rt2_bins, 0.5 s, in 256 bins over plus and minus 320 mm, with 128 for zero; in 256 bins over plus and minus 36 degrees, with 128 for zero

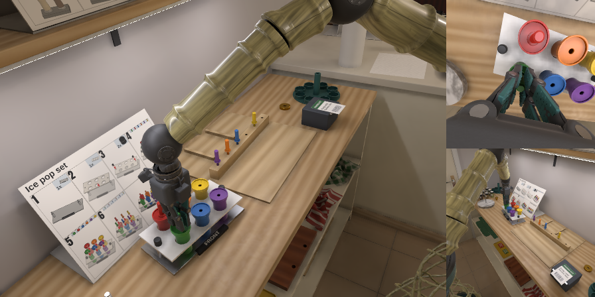R 830 188 986, 1 0 -100, -40 -92 0, 8. Base. Camera 492 711 1616, 29 -76 -58, -95 -30 -8

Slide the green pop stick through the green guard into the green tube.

0 128 128 127 128 128 128 255 128 128 128
